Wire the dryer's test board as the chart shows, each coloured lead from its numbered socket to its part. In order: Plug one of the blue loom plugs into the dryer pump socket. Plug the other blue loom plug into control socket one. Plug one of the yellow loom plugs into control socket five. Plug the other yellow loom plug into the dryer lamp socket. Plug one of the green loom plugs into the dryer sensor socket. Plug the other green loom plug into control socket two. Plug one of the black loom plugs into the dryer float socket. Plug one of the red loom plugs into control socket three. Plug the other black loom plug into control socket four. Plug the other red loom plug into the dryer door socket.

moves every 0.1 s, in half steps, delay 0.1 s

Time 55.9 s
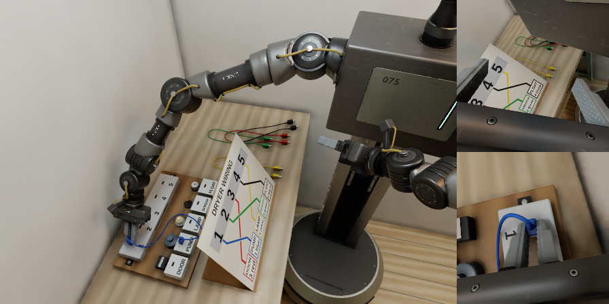C550 R403749365481578440405500530012e456653434 L563670393459550576582557507110e622603295

hold
R500514500
R500506500
R500500500
R500496500
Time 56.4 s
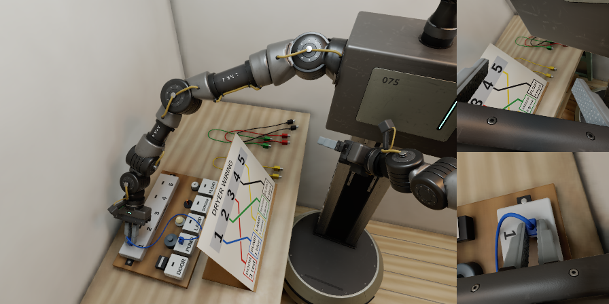C550 R403750365481578441405500530012e456654434 L563670393459550576582557507110e622603295

hold
hold
R500496500500500500510 L503500500
R500496500500500500509
hold
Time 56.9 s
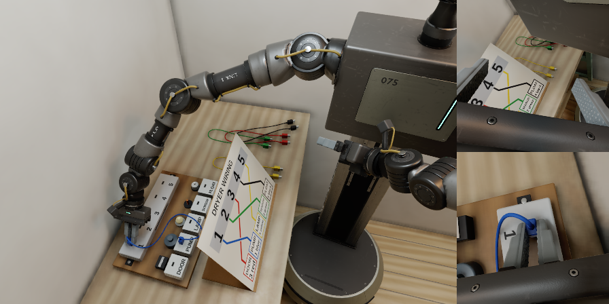C550 R402750364482579441405500530012e456653434 L563670393459550576582557507110e622603295

hold
R503496503500500500509
R505480512
R507460525
R511444533
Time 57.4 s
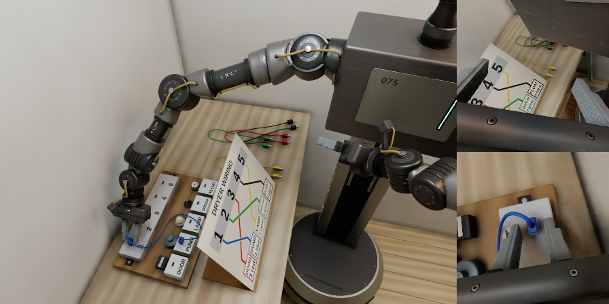C550 R403746366482579441405500530030e455651436 L563670393459550576582557507110e622603295

R511436536500500500504
R514426539504502498500
R519424543508504494500
R530448560522512487500
R543484579535522478500
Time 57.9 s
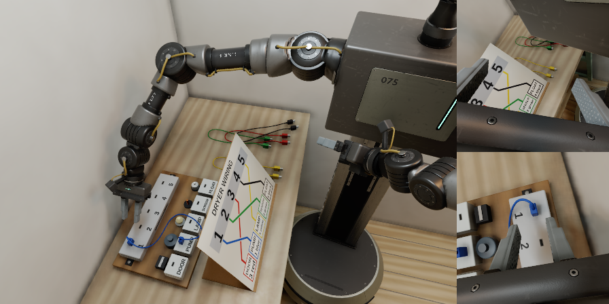C550 R406730375482581444405501532034e454637452 L563670393459550576582557507110e622603295

R549512584543528471500
R550524583544530467500
R551530579541530464500
R551528579538530462500e492504467
R552528577535532459500
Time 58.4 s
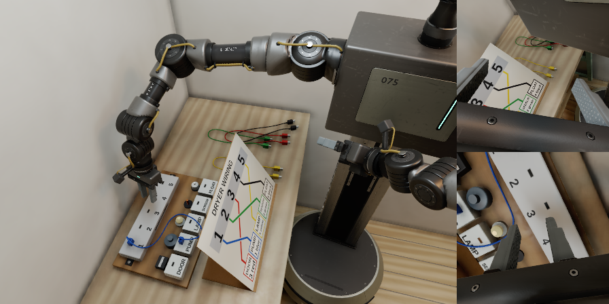C550 R419732398497598480418509557034e454632454 L563670393459550576582557507110e622603295

R554524573532532459500
R558524574532534457500
R559520572529536457500
R563520568527538457500
R564518566523538459500
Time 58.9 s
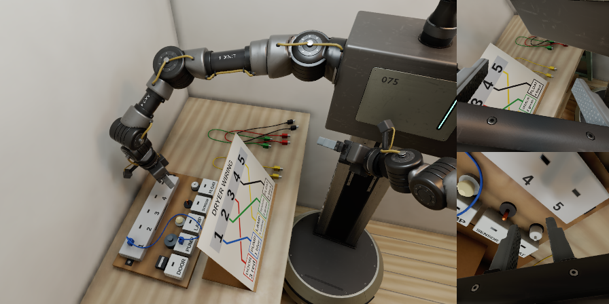C550 R434738417532595502445517582034e453636446 L563670393459550576582557507110e622603295

R567514563518540458500
R571512561515540458500e505530485
R575512557514542459500e504524498
R576508555513542461500e508528512
R582506555508544460500e512532532
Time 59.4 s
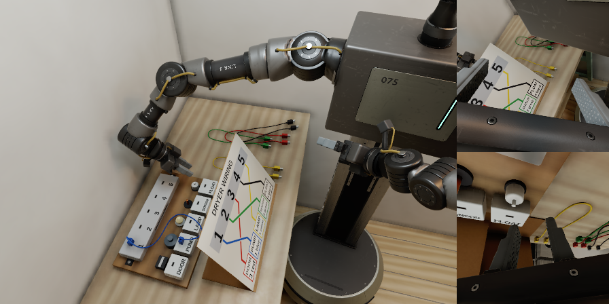C550 R450742431562578498480517597034e454644442 L563670393459550576582557507110e622603295

R583506553507544461500e518532547
R577504545503540466500e520526557
R566502536499534473500
R560500528498532477500
R554500526499528480500
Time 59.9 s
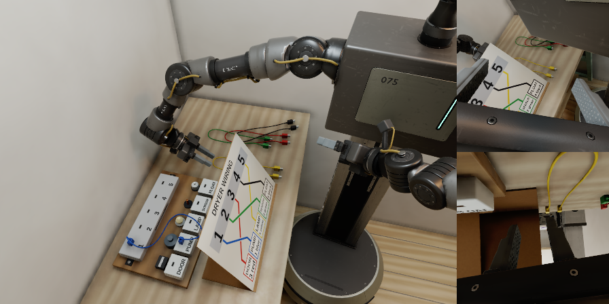C550 R472743444580554473524512596034e458651454 L563670393459550576582557507110e622603295

R553500524499526483500
R549500523499524483500
R552500526499526483500
R558502524496528483500
R570502526496530483500
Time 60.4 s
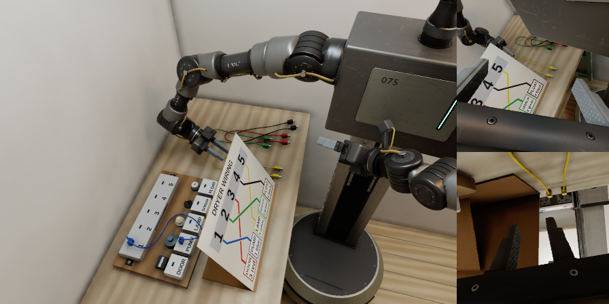C550 R485743450579541454548507588034e465655469 L563670393459550576582557507110e622603295

R573502523495528485500
R575502517496524489500e567520582
R573504510498520493500e574506585
R575504502501514498500e582500589
R578506486508504507500e591496587
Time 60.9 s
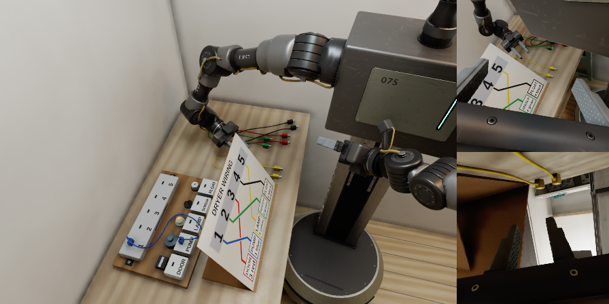C550 R504745455570532436566504575034e482662489 L563670393459550576582557507110e622603295

R580510474514496515500e594492581
R579512460521488521500e587492565
R574512451526482528500e580508545
R556510456523482525500e560514525
R540508469517486520500
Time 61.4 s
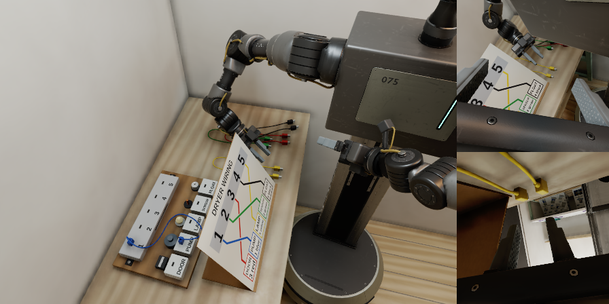C550 R525747446568553449559501581034e504661507 L563670393459550576582557507110e622603295

R520506483509492511500
R508502494
hold
hold
R502514489500500500491
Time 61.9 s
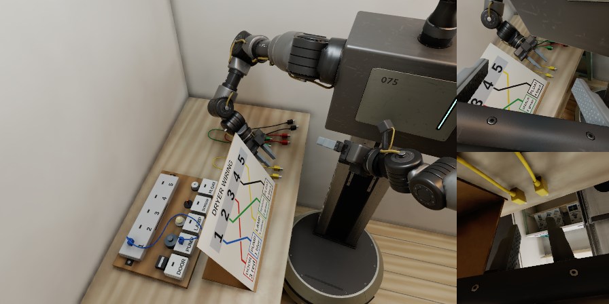C550 R529748443567560456555500583034e508663508 L563670393459550576582557507110e622603295

R502530476
R504540471500502500500
R508540475
R513538482
R513534488
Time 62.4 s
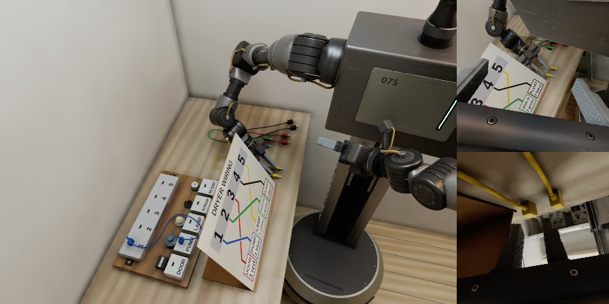C550 R530757437567560455556500583025e508670504 L563670393459550576582557507110e622603295

R512530492
R511524494
R507514495
hold
hold
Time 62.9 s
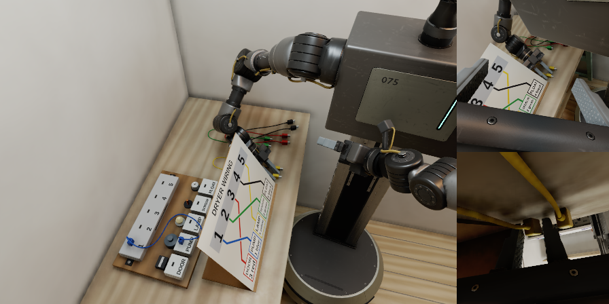C550 R532763435567560455556500583025e510676501 L563670393459550576582557507110e622603295

R502500501500500500475
hold
hold
hold
hold
hold
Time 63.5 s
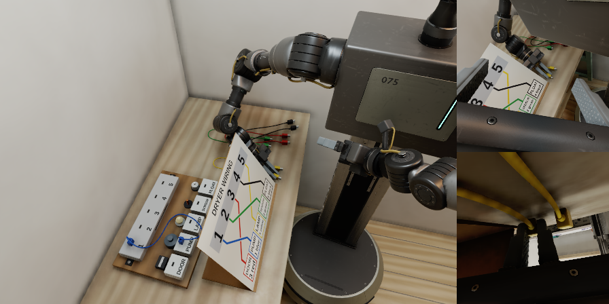C550 R532763435567560455556500583012e510676501 L563670393459550576582557507110e622603295

R499496502
R492480506
R485462511
R478448513
R478446513500500500500
R487464509
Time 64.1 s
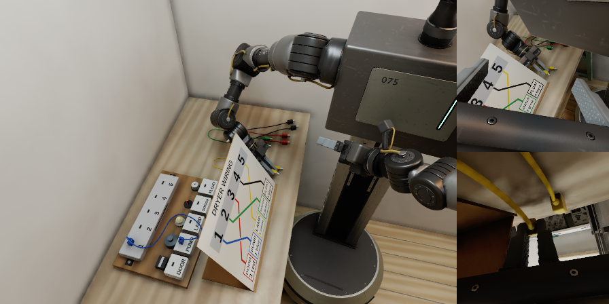C550 R530757437566560455556500583012e508671504 L563670393459550576582557507110e622603295

hold
hold
hold
R483498520499494504500
R462494541498486506500
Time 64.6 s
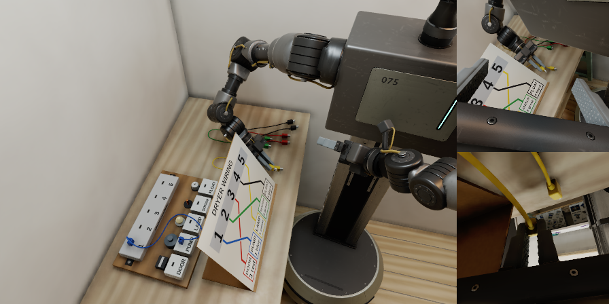C550 R528751439566560456556500583012e507667506 L563670393459550576582557507110e622603295

R439490556496476510500
R423488558498466514500
R411484548501456517500
R405482534503450518500
R404480520503448521500
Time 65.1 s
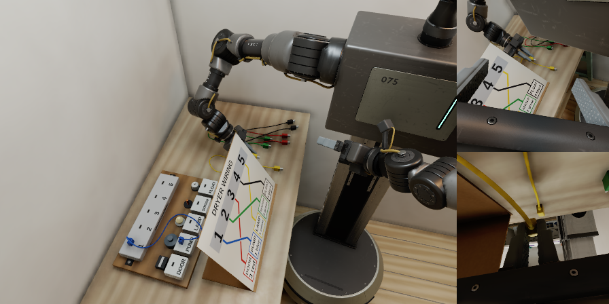C550 R509748452569568474529507595012e492657502 L563670393459550576582557507110e622603295

R404480510503448521500
R404478504502446523500
R404478501499446523500
R409478498498448524500
R409480492495450524500
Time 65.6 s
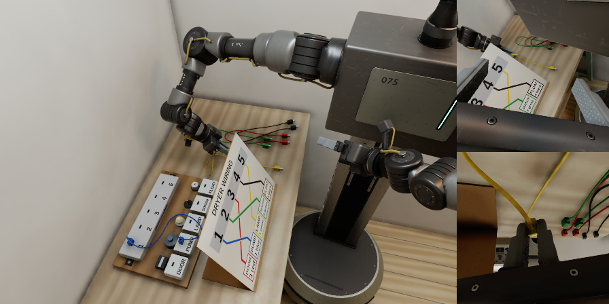C550 R484743454559581506480507598012e471644485 L563670393459550576582557507110e622603295

R410478488493450526500
R409478483491452526500
R413478478486454528500
R419478472482456530500
R425478464478458531500e519520527
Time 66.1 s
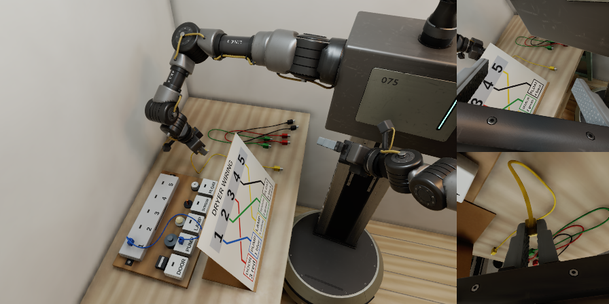C550 R460737450532593518440505579012e464636477 L563670393459550576582557507110e622603295

R429478457475460532500
R433480452471462530500
R434484451468464531500
R436492452464468530500
R436498455462472525500e545556539
